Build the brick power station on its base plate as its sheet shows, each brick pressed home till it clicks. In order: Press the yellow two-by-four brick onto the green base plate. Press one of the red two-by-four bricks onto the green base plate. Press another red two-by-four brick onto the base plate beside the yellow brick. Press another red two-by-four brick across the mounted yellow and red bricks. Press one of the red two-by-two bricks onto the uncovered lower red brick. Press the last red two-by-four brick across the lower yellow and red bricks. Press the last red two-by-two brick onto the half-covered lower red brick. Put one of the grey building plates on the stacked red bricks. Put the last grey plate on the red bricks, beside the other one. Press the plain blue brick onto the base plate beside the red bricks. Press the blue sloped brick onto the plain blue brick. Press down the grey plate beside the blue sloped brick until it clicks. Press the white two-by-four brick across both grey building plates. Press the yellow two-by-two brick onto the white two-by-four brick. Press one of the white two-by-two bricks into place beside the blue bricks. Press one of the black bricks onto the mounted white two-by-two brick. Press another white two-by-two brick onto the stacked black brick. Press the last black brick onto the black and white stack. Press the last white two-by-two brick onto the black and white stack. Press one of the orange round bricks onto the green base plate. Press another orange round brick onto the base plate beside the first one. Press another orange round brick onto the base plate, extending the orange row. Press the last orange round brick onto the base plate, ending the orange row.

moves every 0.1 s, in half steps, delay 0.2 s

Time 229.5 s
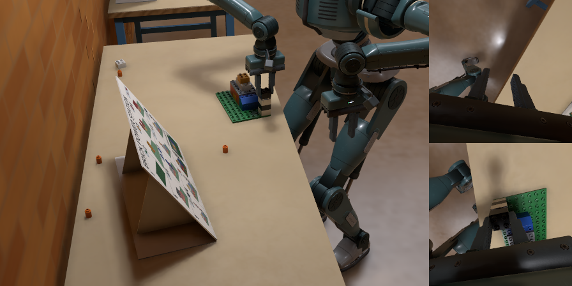C535 R534726631500600500404500471031e484644679 L576706538500600500404500471040e650647543

hold
R500504500
R500496500
R500492500
R500490500
hold
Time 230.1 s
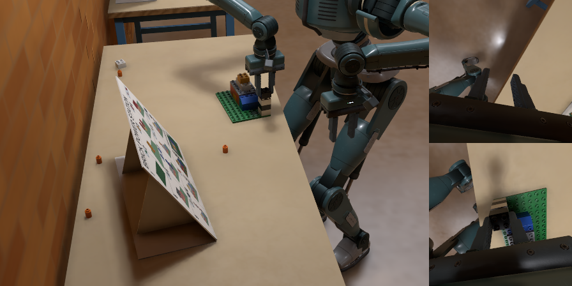C535 R534726631500600501404500471031e484644679 L576706538500600501404500471040e650647543

hold
hold
R500504500
R500506498
R500506498
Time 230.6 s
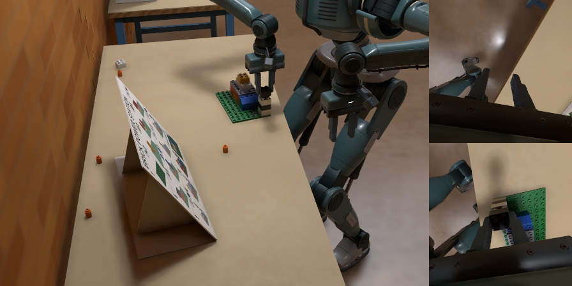C535 R534725631500600501404500471031e484644679 L576706538500600500404500471040e650647543

R500506500
R500506500
R500508500
R500516500e501502496
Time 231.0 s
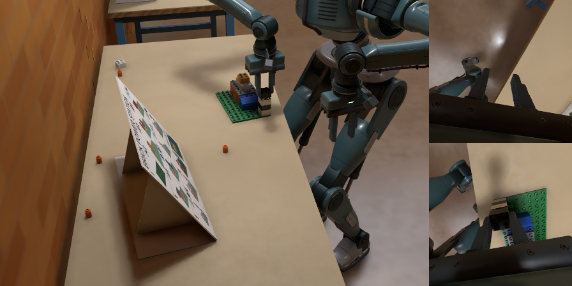C535 R534726631500600501404501471031e484644679 L576706538500600500404500471040e650647543

R500524502
hold
hold
R500512502
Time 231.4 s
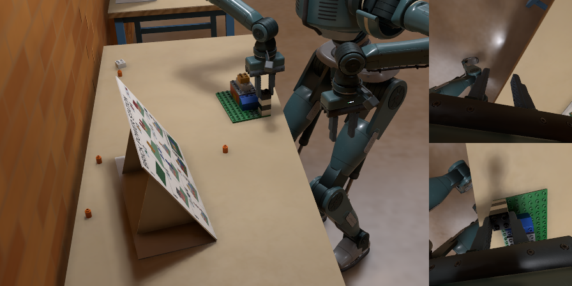C535 R534727631500600500404500471031e484644678 L576706538500600500404500471040e650647543

R500504502
hold
hold
R500504500500500500510
R500504500500500500509
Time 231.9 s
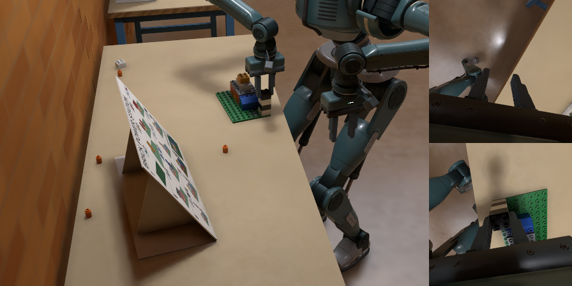C535 R534727631500600500404500471031e484644678 L576706538500600501404500471040e650647543

hold
hold
R500496500
R500478500
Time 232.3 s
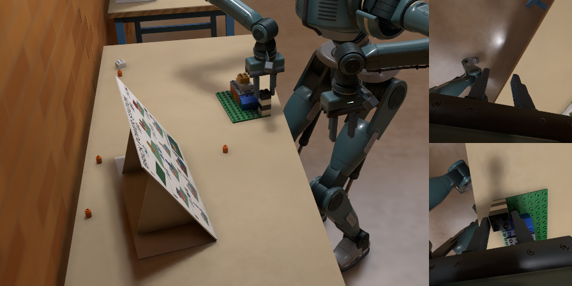C535 R534728631500600500404500471040e484645678 L576706538500600500404500471040e650647543

R498458502
R488454508500504500500
R474460519500508502511
R449472539499512504500
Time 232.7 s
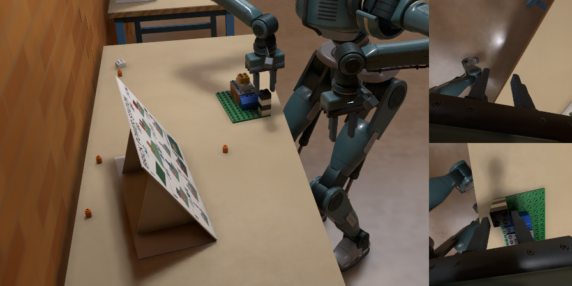C535 R534723631500600500404500471040e484642680 L576706538500600500404500471040e650647543

R426484552497518505500
R414496562495522505500e481490610
R407502566494524507500
R409504567496524507500
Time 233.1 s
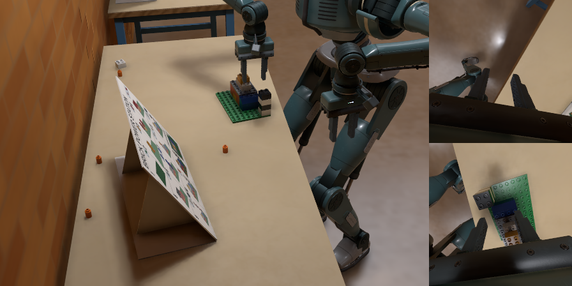C535 R524717638498600499402497480051e480638694 L576706538500600501404500471040e650647543

R409506567496526507500
R407508566494528507500
R407508566493528507500e524516611
R409508565493528507500e530516602
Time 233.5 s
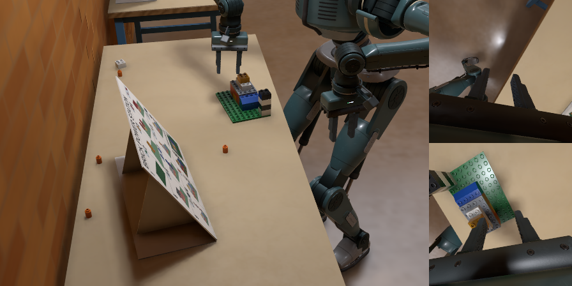C535 R504717653492600496400492499051e479639720 L576706538500600501404500471040e650647544

R407508566493530507500e535522595
R407508566493530507500e538522583
R407508566490530508500
R407506566490530508500
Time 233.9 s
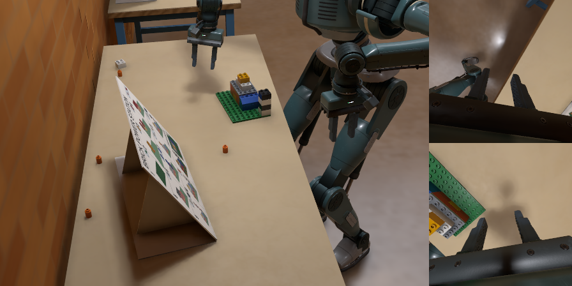C535 R484719667487599492403489521051e486643743 L576706538500600501404500471040e650647543

R409506567491530506500
R407508566489530506500
R409508565489528506500
R407506566489528506500
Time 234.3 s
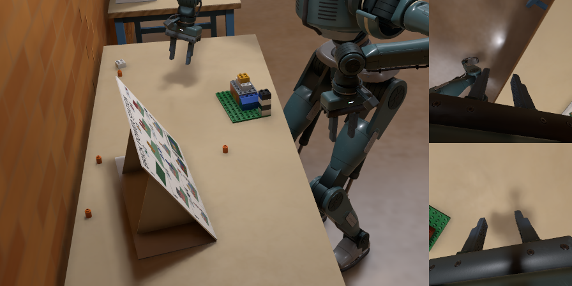C535 R464721682480597488411487544051e495649758 L576706538500600501404500471040e650647543

R407506566489528504500
R409506567489528504500
R409506567487528505500
R409506567487526505500
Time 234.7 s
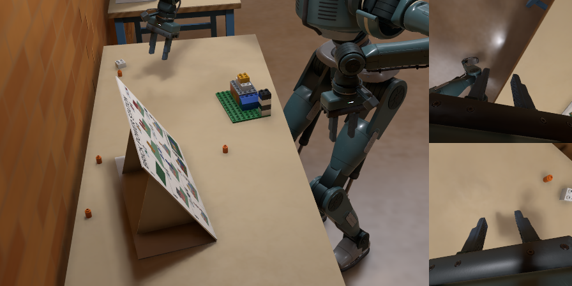C535 R443722696474595484423489563051e500652764 L576706538500600501404500471040e650647543

R409508567489524504500
R409512563489522504500
R414516560489520504500
R426522550491518502500
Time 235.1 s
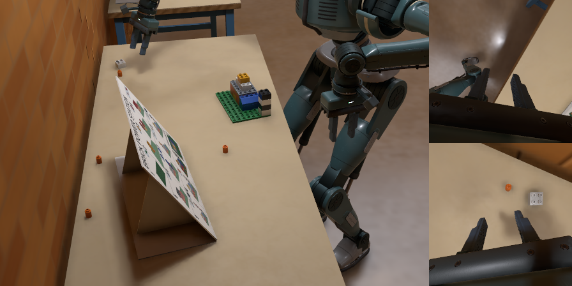C535 R426724709469593481435493576051e499653763 L576706538500600500404500471040e650647543

R443528539493514503500
R467534524496508501500
R486534509498504502500
R496522501
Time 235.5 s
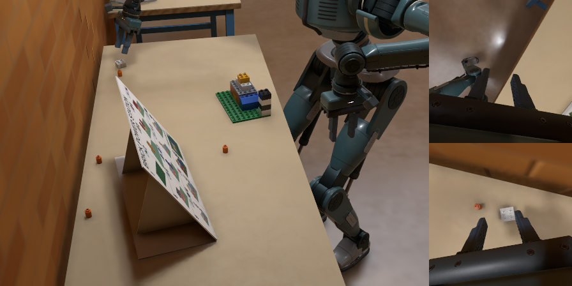C535 R408729722464591479448499585051e494654757 L576706538500600500404500471040e650647543

hold
hold
hold
R500520498500502500500e493498493
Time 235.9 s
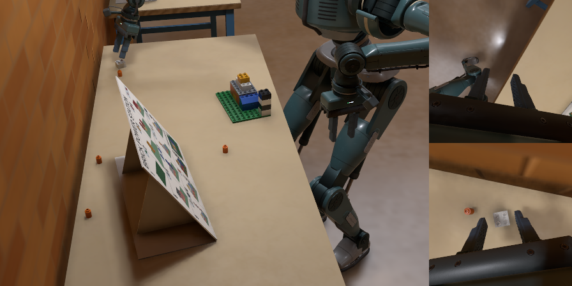C535 R406734724463591479450500586051e492656755 L576706538500600500404500471040e650647543

R499538496498504500500
R499544496
R500538500500502500500
R500522500
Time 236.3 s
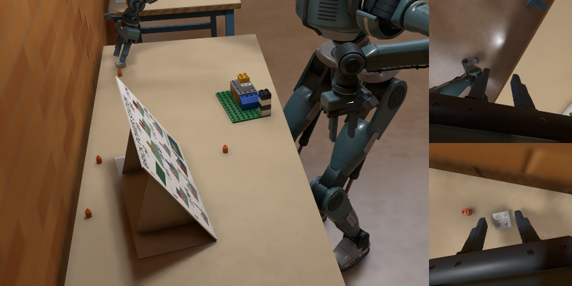C535 R406739723463591479451500587051e491656753 L576706538500600500404500471040e650647543

hold
hold
R500500500500500500472
hold
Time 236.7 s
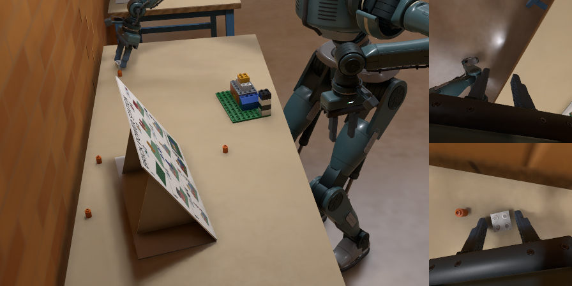C535 R406743723463590479452500588051e490658751 L576706538500600500404500471040e650647543

hold
hold
hold
hold
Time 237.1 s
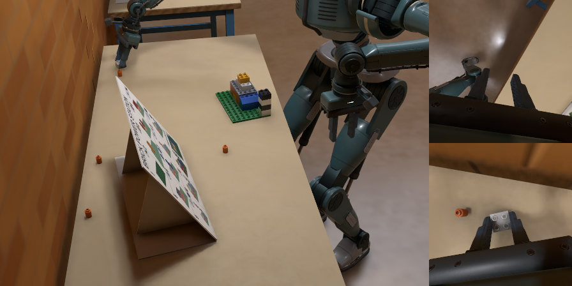C535 R406743723463590479452500588031e490658751 L576706538500600500404500471040e650647543

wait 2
R500476502
R502454500
R506444493
R514446482
R532450464500502498500
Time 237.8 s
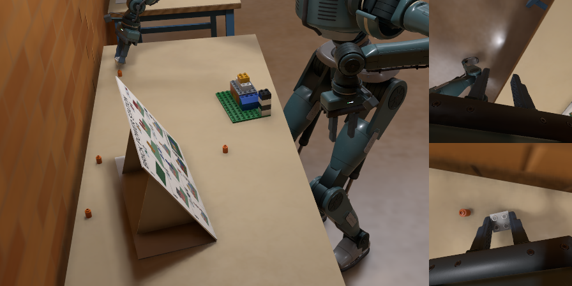C535 R406738723463590479452500588031e491656753 L576706538500600500404500471040e650647543

R550456445
R563464431500504500500
R569470422
R570472418498504500500
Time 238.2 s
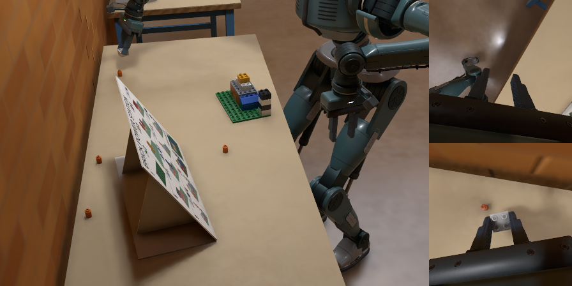C535 R412727716463591480452500588031e496653759 L576706538500600500404500471040e650647543

R572474419498504498500
R572476417500504498500e495488493
R572478419500504498500e487484485
R574478419500504500500e482484478
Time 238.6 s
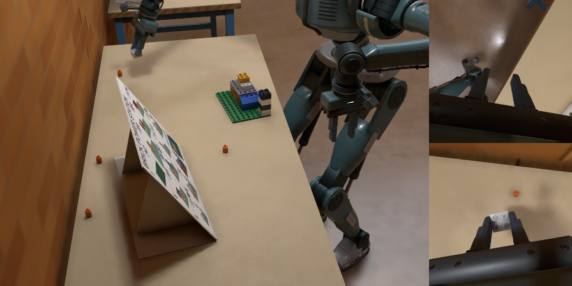C535 R428720699462590481455500589031e498652762 L576706538500600500404500471040e650647543

R575478422500504500500
R577480426498504498500
R580482427498504498500
R584484430500504500500
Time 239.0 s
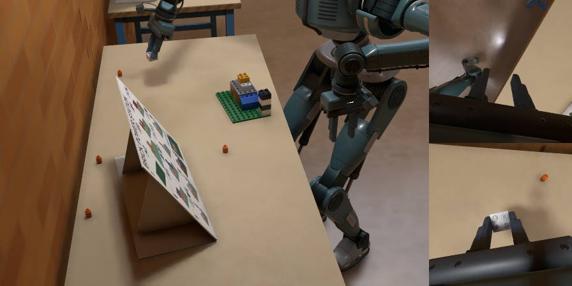C535 R443715681461590483458499591031e494649757 L576706538500600500404500471040e650647543

R587486434500506500500e469476444
R589488437e468474436
R592490439500504498500e467476430
R593494444500506498500e468480418
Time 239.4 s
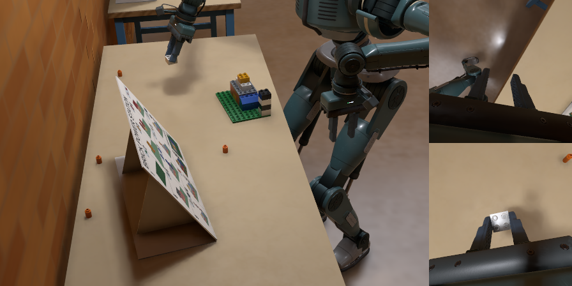C535 R462712666460590484461500592031e488645748 L576706538500600500404500471040e650647543

R597496445e472478408
R598498449498504500500
R600498453498504500500
R603498454500504498500
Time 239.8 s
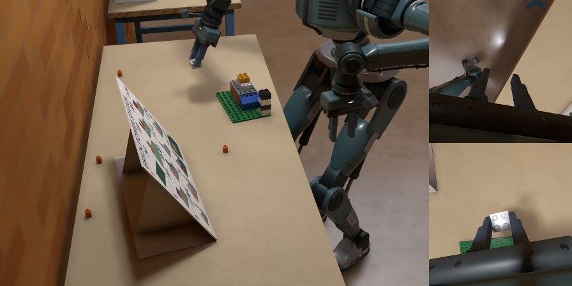C535 R479710655460590485464500593031e481640730 L576706538500600500404500471040e650647543

R601500456500504498500e500490373
R603502456500504500500e509496367
R601504456500504500500e521500368
R601508457500504498500e533510372
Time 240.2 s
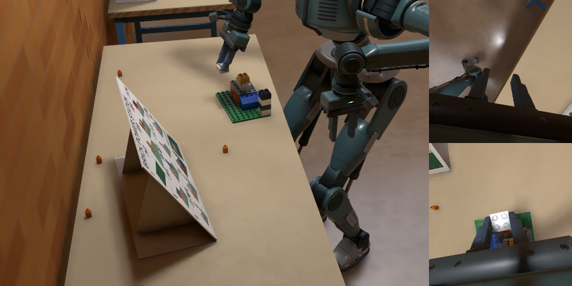C535 R501709644460590486467500594031e479638705 L576706538500600500404500471040e650647543

R594512460e540514384
R578520469498502500500e540516406
R558528475498502500500
R531534486
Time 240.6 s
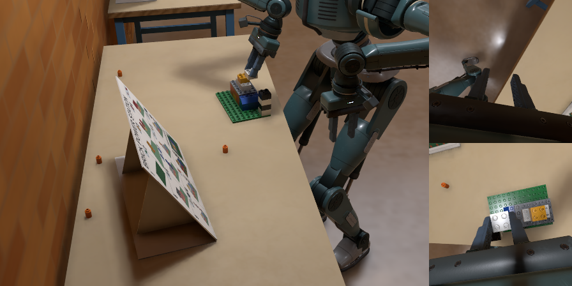C535 R523710635459590487470500595031e485639677 L576706538500600500404500471040e650647543

R511534494
R502522498500500500500
R500508500
hold
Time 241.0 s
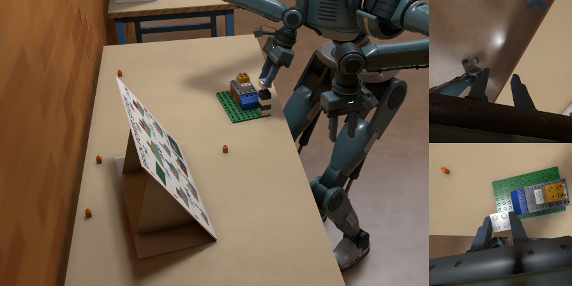C535 R533718631459590487471500596031e491644666 L576706538500600500404500471040e650647543

hold
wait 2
R498502500500502500500
R496506497
R498508498500502500500
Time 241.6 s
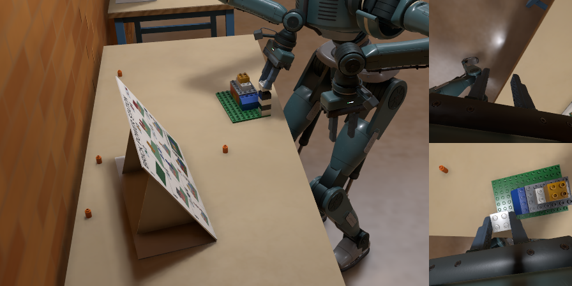C535 R533719631459590487471500596031e491645666 L576706538500600500404500471040e650647543

R500508500
R500508500
R500510500
R498516500
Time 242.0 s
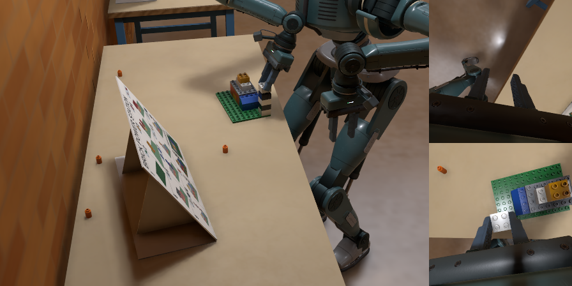C535 R533720630459590488472500596031e491646665 L576706538500600500404500471040e650647543

R496524499
R496520499
hold
R498512500
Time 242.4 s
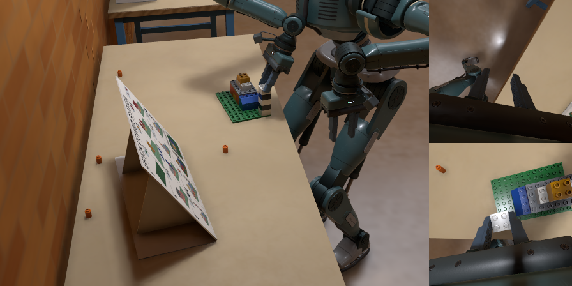C535 R533722630458590488472500596031e491647665 L576706538500600500404500471040e650647543

R500506500
R500504500
hold
hold
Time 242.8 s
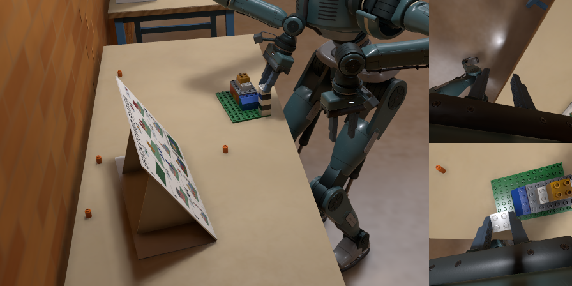C535 R533722630458590488472500596031e491647665 L576706538500600500404500471040e650647543

hold
R498508500
R498514500
R496520499
R494526499
hold
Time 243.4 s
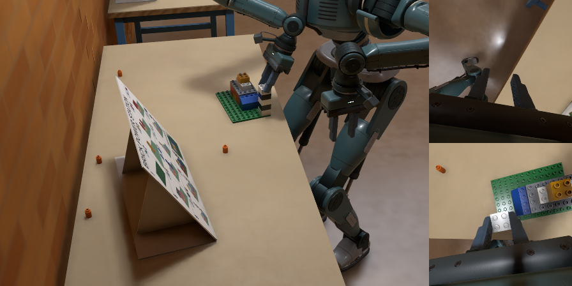C535 R533722630458590488472500596031e491647665 L576706538500600500404500471040e650647543

R496524499
R498516500
R500506500
R500504500
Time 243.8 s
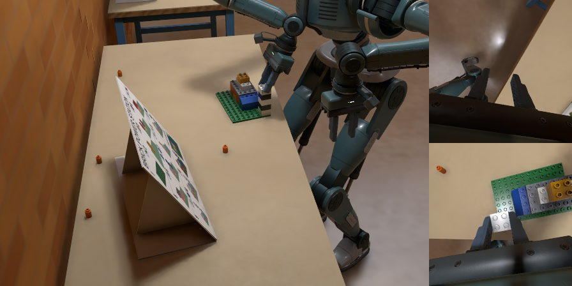C535 R533722630458590487472500596031e491647665 L576706538500600500404500471040e650647543

hold
hold
hold
R500504500500500498510
R500504500500500498509
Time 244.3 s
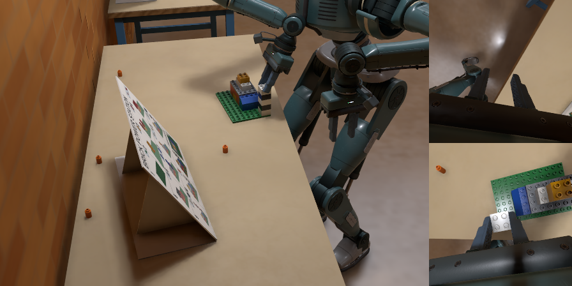C535 R533722630458590488472500596031e491647665 L576706538500600500404500471040e650647543

hold
hold
R500498500
R500488500
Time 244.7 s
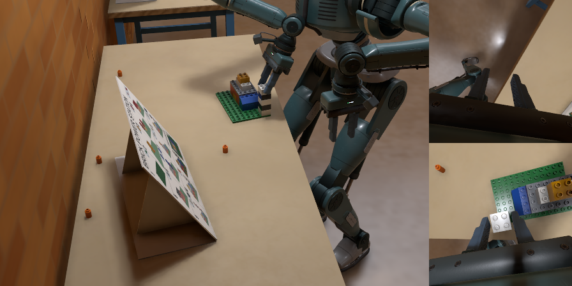C535 R533722630459590488472500596040e491648665 L576706538500600500404500471040e650647543

R500476500
R500472500
R500472500
R500484500
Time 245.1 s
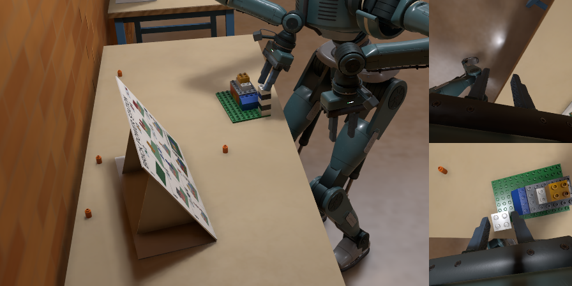C535 R533719630459590488472500596040e490646666 L576706538500600500404500471040e650647543

hold
R500500500
R500500500500500500473
hold
hold
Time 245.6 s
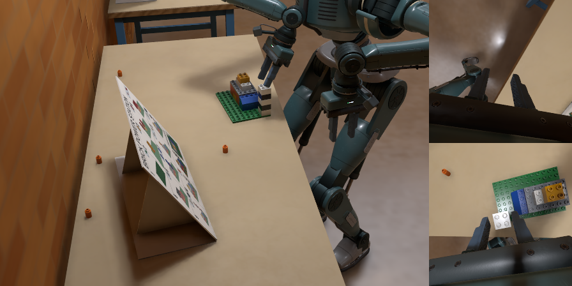C535 R533716630459590488472500596040e490644667 L576706538500600500404500471040e650647543

hold
hold
hold
R500502500
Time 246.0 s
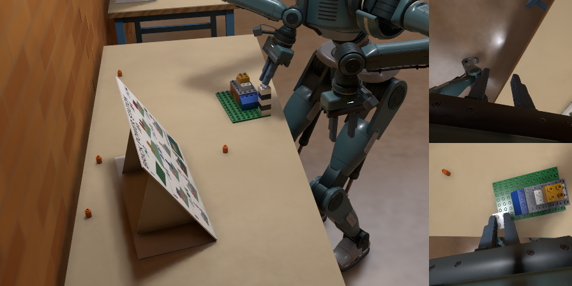C535 R533716630459590488472500596013e490644667 L576706538500600500404500471040e650647543

R500508500
R500512500
R500516500e503500495
R498516500e503504496
R498516500e500506498
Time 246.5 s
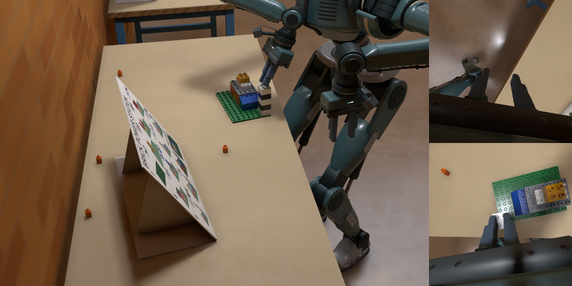C535 R533717630459590488472500596013e490645666 L576706538500600500404500471040e650647543

R498518500e498508500
Re500508498
R498514500
R500504500
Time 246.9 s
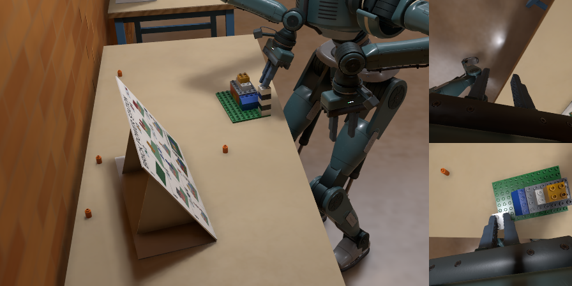C535 R533718630458590487472501596013e491644666 L576706538500600500404500471040e650646543

R500500502
hold
hold
hold
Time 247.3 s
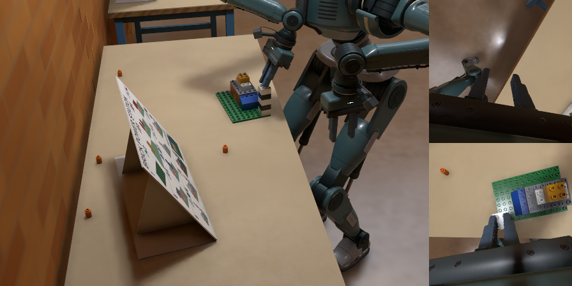C535 R533718630459590488472500596013e491644666 L576706538500600501404500471040e650646543

R502500500
hold
hold
R498490500
R496474501
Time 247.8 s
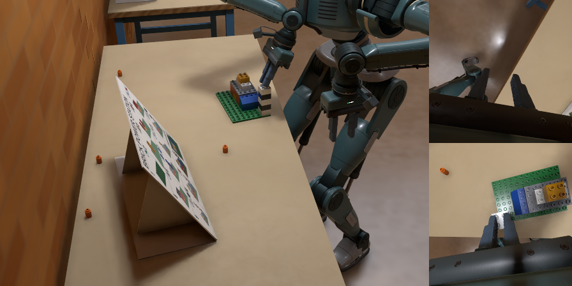C535 R533717630459590488472500596013e491644666 L576706538500600500404500471040e650646543

R481466510500500500532
R461470522
R437482536
R417494546
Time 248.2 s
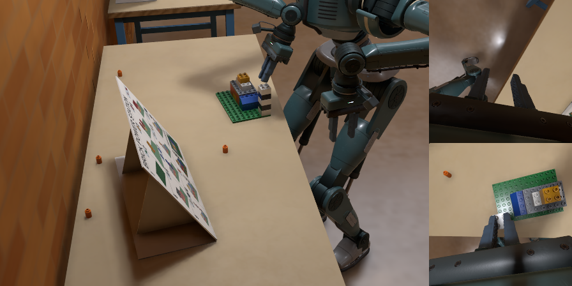C535 R531713631459590488472500596013e489641669 L576706538500600501404500471040e650646543

R407502554500502500500
R405508556
R405510556e485500630
R405512556e498502628
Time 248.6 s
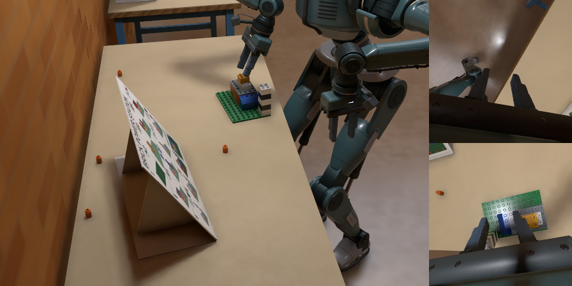C535 R515711641459591488473501596045e480639691 L576706538500600501404500471040e650646543

R405512556e509510624
R404512558e518516620
R405512556500502500500e524516613
R405512556e529518596
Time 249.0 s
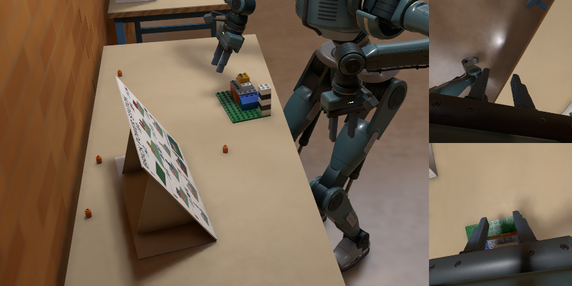C535 R497713651459591488473501596045e479640720 L576706538500600501404500471040e650647544

R405512556502502502500
R407512556
R404512558
R405512556
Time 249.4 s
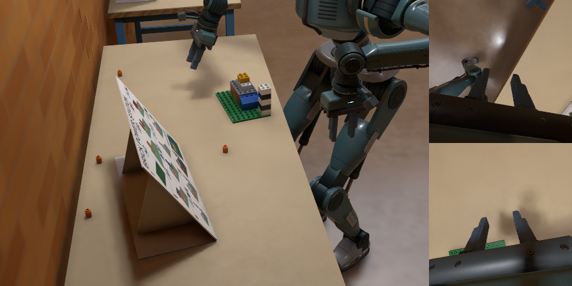C535 R476716664460591488474501596045e485644742 L576706538500600501404500471040e650646543

R407512556
R407512556500502500500
R407512554
R405512554
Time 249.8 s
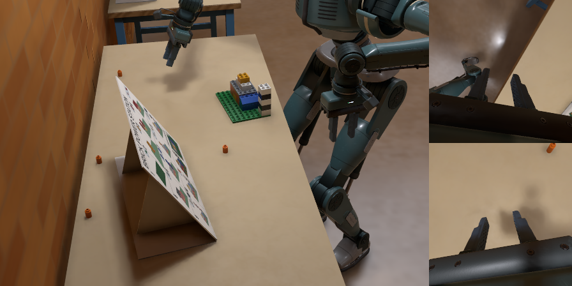C535 R456719676459591489474500597045e491648754 L576706538500600501404500471040e650646543

R405512556
R407512556
R407514554
R409520553
